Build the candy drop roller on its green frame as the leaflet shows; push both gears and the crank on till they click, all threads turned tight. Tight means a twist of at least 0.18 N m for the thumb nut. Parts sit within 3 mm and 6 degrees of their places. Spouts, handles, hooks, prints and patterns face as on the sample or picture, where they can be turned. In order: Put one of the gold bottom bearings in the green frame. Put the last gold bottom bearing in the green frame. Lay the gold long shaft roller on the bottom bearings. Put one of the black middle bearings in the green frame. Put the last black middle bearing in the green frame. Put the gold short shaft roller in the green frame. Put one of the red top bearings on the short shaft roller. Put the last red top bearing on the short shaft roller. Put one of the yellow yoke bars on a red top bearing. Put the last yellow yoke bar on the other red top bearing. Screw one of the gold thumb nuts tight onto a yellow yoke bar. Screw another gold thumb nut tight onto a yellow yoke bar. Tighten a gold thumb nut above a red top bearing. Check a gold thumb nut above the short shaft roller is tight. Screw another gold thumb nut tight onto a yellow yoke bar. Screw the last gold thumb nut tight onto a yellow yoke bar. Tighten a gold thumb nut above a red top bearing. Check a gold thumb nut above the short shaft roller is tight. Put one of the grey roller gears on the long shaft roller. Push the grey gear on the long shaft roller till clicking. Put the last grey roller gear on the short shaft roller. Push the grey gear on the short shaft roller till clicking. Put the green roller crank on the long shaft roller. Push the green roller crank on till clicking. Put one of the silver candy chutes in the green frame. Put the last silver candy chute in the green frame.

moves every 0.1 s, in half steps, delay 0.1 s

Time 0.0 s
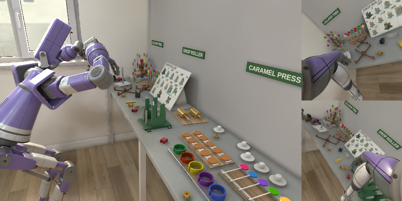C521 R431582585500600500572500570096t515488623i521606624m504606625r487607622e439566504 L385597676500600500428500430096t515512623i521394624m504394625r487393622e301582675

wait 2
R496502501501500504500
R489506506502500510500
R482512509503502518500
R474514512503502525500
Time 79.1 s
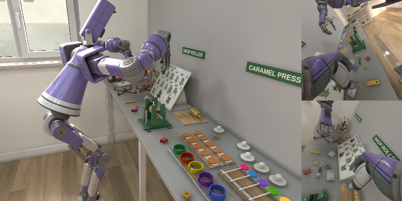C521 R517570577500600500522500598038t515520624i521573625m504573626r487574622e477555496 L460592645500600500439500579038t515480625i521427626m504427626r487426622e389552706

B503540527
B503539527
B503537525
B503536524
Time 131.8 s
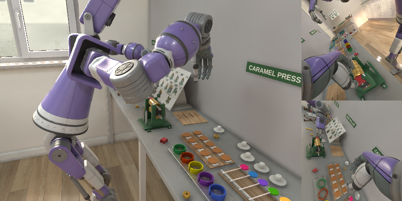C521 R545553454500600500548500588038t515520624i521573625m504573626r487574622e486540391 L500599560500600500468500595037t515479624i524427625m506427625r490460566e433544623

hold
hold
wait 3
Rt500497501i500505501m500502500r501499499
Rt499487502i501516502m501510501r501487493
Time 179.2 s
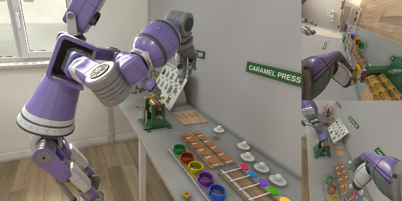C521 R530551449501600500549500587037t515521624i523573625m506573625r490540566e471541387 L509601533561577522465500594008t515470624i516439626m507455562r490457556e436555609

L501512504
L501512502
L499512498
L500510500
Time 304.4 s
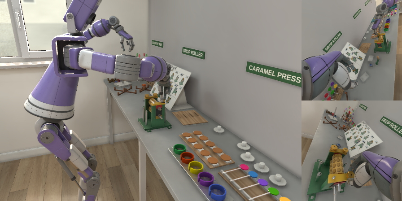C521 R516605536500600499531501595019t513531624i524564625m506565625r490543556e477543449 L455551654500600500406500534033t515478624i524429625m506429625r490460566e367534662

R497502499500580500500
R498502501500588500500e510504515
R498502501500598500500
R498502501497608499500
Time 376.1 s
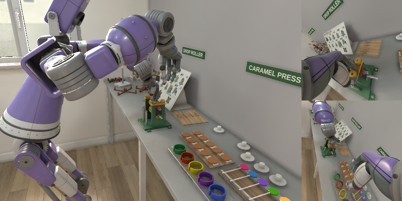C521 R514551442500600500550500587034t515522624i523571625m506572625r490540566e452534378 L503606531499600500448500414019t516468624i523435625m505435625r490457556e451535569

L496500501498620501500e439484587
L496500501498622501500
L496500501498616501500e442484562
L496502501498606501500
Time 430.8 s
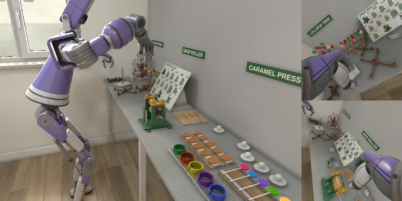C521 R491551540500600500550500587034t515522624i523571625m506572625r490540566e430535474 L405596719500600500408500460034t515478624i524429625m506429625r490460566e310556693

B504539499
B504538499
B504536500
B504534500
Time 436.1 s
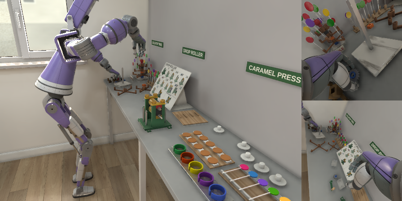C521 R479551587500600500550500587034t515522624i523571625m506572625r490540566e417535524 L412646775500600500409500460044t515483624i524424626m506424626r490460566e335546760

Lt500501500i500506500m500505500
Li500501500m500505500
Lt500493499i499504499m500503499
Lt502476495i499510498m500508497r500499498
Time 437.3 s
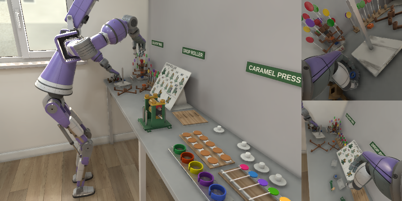C521 R479551587500600500550500587034t515522624i523571625m506572625r490540566e417535524 L412646775500600500409500460035t515480624i525429626m506429625r490459559e335546760

L500460500t503472492r500499498
L502436499503500503500
L502418495510502509500t503470491i497517495m500514495r500499499
L507406485520508520500t504466489i497518495m500515494r500499499
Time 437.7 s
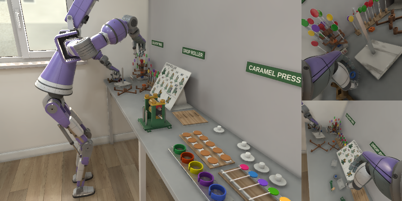C521 R479551587500600500550500587034t515522624i523571625m506572625r490540566e417535524 L412636775499600502409500459035t515480624i525429626m506429625r490458556e331545759

L507404478531512531500t504463487i497520494m500517493
L510406475541516536500t504461486i497521494m500518493
L512412474546516538500i497521493
L512420474548516537500
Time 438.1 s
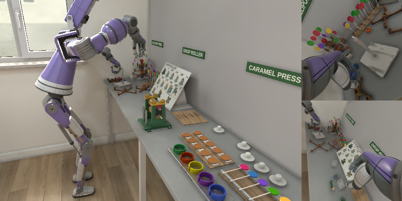C521 R479551587500600500550500587034t515522624i523571625m506572625r490540566e417535524 L412617772480595525406489466035t515480624i524429625m506430625r490457556e328543759

L511424472550516537500e566492510
L509430473551516534500
L508436471551516534500
L509438473552516532500
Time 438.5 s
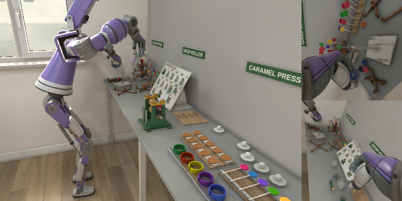C521 R479551587500600500550500587034t515522624i523571625m506572625r490540566e417535524 L413601767464572559407477471035t515480624i523429625m506430625r490457556e339541761

L509442473554516531500e583484499
L507446474556516530500e583482494
L506450476553516527500e574486492
L505458479547514523500e566486488
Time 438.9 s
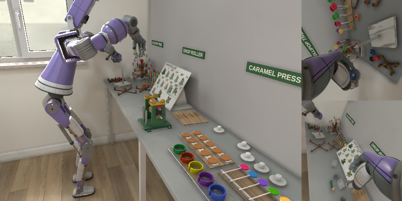C521 R479551587500600500550500587034t515522624i523571625m506572625r490540566e417535524 L415588763461537584409469471035t515480624i523429625m506430625r490457556e355538761

L505468479541512519500e576452480
L503470486535510515500e584410467
L502474493528506511500e575406461
L500480496518504508500e552438468
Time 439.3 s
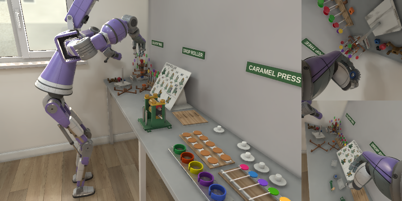C521 R479551587500600500550500587034t515522624i523571625m506572625r490540566e417535524 L415580760466506594411466470035t515480624i523429625m506430625r490457556e370528756

L499492498508502504500e523474483
hold
hold
hold
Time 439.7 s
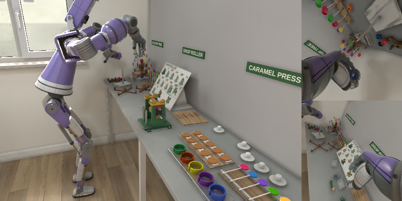C521 R479551587500600500550500587034t515522624i523571625m506572625r490540566e417535524 L415578760467500594411466469035t515480624i523429625m506430625r490457556e377520752

hold
hold
L497500499
hold
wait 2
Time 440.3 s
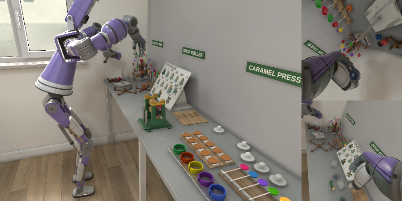C521 R479551587500600500550500587034t515522624i523571625m506572625r490540566e417535524 L415578760467501594411466469035t515480624i523429625m506430625r490457556e377520752

hold
B500499500
B500497500
B500496500
B500495500
B501493500
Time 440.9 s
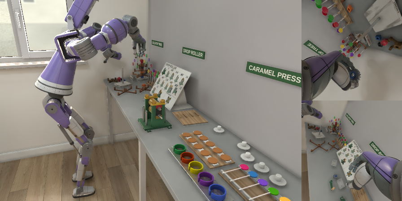C521 R480551586500600500550500587034t515522624i523571625m506572625r490540566e418535523 L416578759467501594411466469035t515480624i523429625m506430625r490457556e377520751

B501491500
B501490500
B500489500
B500487500
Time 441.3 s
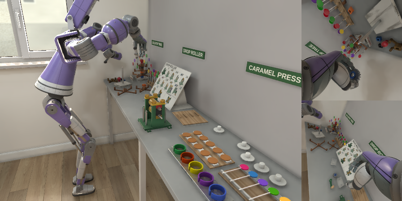C521 R481552583500600500550500587034t515522624i523571625m506572625r490540566e419535520 L417578756467501594411466469035t515480624i523429625m506430625r490457556e378520748

B501486500
B501485500
B501483500
B501481500
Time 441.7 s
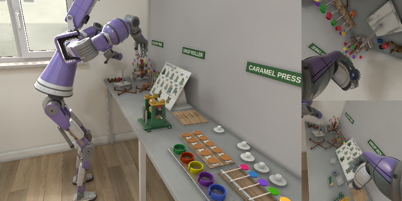C521 R483551578500600500550500587034t515522624i523571625m506572625r490540566e421535515 L419578751467501594411466469035t515480624i523429625m506430625r490457556e381520743

B501480500
B501479501
B501478501
B502477500
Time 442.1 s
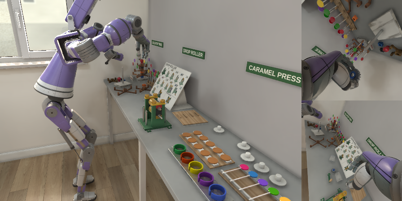C521 R486552571500600500550500587034t515522624i523571625m506572625r490540566e424535508 L422578743467501594411466469035t515480624i523429625m506430625r490457556e384520736

B502475500
B501474500
B501472500
B502471500
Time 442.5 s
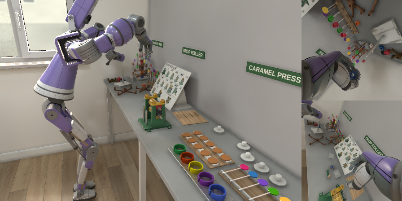C521 R490551562500600500550500587034t515522624i523571625m506572625r490540566e428535499 L426578734467501594411466469035t515480624i523429625m506430625r490457556e387520726

B502470500
B502470500
B502468500
B502467501
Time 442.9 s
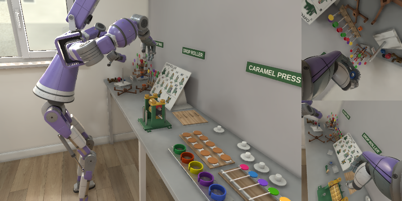C521 R495552551500600500550500587034t515522624i523571625m506572625r490540566e433535487 L431578723467501594411466469035t515480624i523429625m506430625r490457556e392520715

B502466501
B502465500
B502465500
B502464500
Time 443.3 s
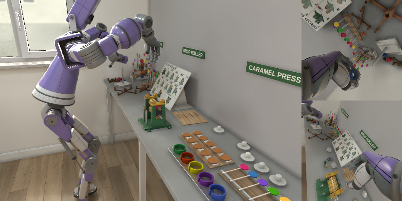C521 R501552538500600500550500587034t515522624i523571625m506572625r490540566e438535475 L436578710467501594411466469035t515480624i523429625m506430625r490457556e397520703

B502463500
B502462500
B502461501
B502460501
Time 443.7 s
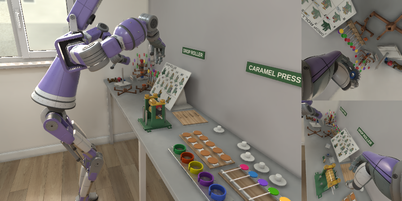C521 R506551524500600500550500587034t515522624i523571625m506572625r490540566e444535461 L442578697467501594411466469035t515480624i523429625m506430625r490457556e403520689

B502460500
B502459500
B502459500
B502458500
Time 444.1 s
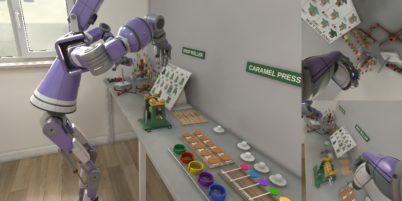C521 R513551509500600500550500587034t515522624i523571625m506572625r490540566e451535446 L448578681467501594411466469035t515480624i523429625m506430625r490457556e409520674

B503457500
B503457501
B503457501
B502458500
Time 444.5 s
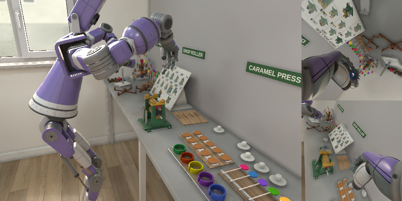C521 R520551493500600500550500587034t515522624i523571625m506572625r490540566e458535430 L455578665466501594411466469035t515480624i523429625m506430625r490457556e416520658

B502456500
B502456500
B503456500
B503457500
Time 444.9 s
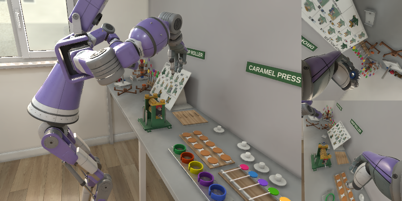C521 R526551477500600500550500587034t515522624i523571625m506572625r490540566e465535413 L461578649466501594411466469035t515480624i523429625m506430625r490457556e423520641

L501500502 B503456501
B502455501
B502456500
B502456500
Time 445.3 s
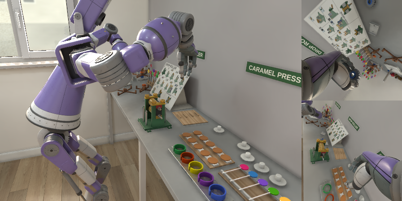C521 R534552461500600500549500587034t515522624i523571625m506572625r490540566e472535397 L469578633466501594411466468035t515480624i523429625m506430625r490457556e430520625

Lt504461485i498520494m499517494 B503457500
B503456501
B502457500
B502457500
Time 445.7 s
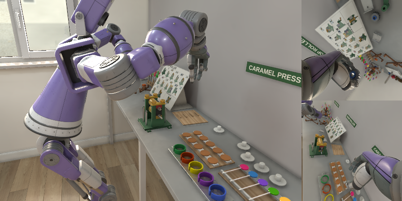C521 R541551444500600500549500587034t515522624i523571625m506572625r490540566e479535381 L476578616466501594411466468035t515479624i524429625m505429625r490457556e437520608

B502457500
B503457501
B503458501
B502459500
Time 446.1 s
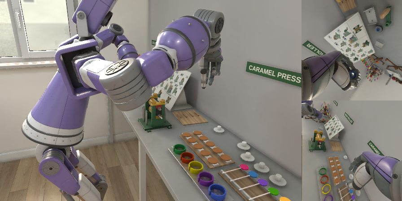C521 R548551428500600500549500587034t515522624i523571625m506572625r490540566e486535364 L482578600466500594412466468035t515479624i524429625m505429625r490457556e444520592

B502460500
B502460500
B502460500
B502460500
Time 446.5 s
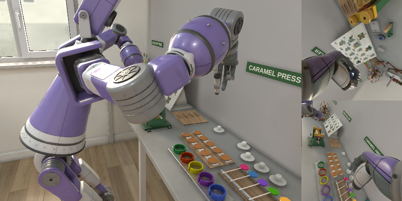C521 R554551413500600500549500587034t515522624i523571625m506572625r490540566e493535349 L489578585466501594412466468035t515479624i524429625m505429625r490457556e450520577

B502461500
B502462501
B502464501
B503464500
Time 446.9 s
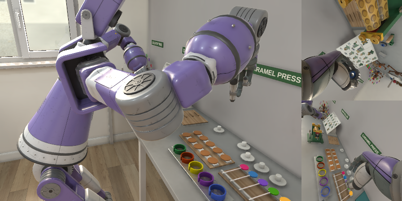C521 R561552398500600500549500587034t515522624i523571625m506572625r490540566e499535334 L495578570466500594412466468035t515479624i524429625m505429625r490457556e457520562

B502465500
B502466500
B502467500
B502468500
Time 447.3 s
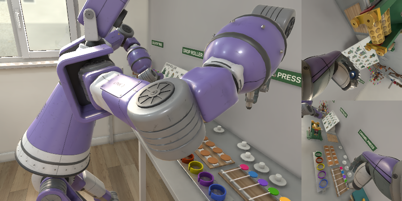C521 R567552385500600500549500587034t515522624i523571625m506572625r490540566e505535321 L501578557466500594412466468035t515479624i524429625m505429625r490457556e462520549

B502469500
B502469501
B501471500
B501473500
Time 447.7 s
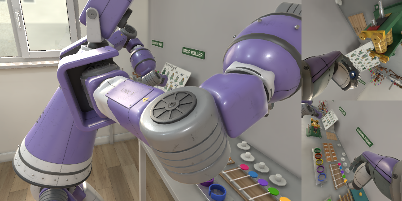C521 R572551373500600500549500587034t515522624i523571625m506572625r490540566e510535310 L506578545466501594412466468035t515479624i524429625m505429625r490457556e467520537

B501474500
B502475501
B502476500
B501477500
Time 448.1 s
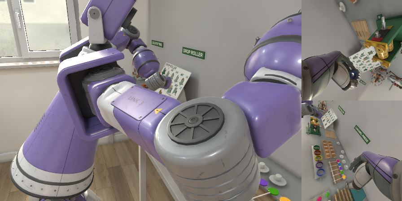C521 R576551363500600500549500587034t515522624i523571625m506572625r490540566e515535300 L510578535466501594412466468035t515479624i524429625m505429625r490457556e471520527

B501478500
B501480500
B501481500
B501483500
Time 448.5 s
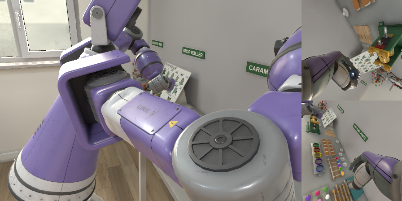C521 R579551355500600500549500587034t515522624i523571625m506572625r490540566e518535291 L513578526466501594412466468035t515479624i524429625m505429625r490457556e475520519

B501484500
B501486500
B501487500
B501488500
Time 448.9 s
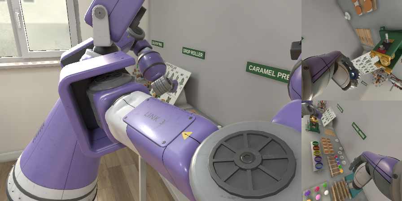C521 R582551349500600500549500587034t515522624i523571625m506572625r490540566e521535285 L516578520466501594412466468035t515479624i524429625m505429625r490457556e478520512

Lt503462486i498521494 B500489500
B500491501
B500493501
B501494500
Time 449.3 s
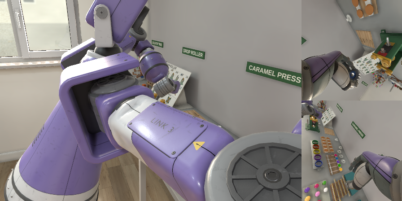C521 R584552345500600500549500587034t515522624i523571625m506572625r490540566e523535281 L518578516466500594412466468035t515479624i525429625m505429625r490457556e479520508

B501496499
B500497500
hold
hold
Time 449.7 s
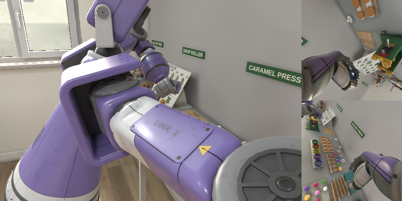C521 R585552343500600500549500587034t515522624i523571625m506572625r490540566e524535279 L519578515466501594412466468035t515479624i525429625m506429625r490457556e480520507

hold
hold
hold
hold
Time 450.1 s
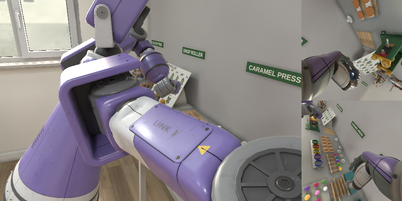C521 R585551343500600500549500587034t515522624i523571625m506572625r490540566e524535279 L518578515466501594412466468035t515479624i525429625m506429625r490457556e480520507

L500518500
L502540499
L501570497
L501590497
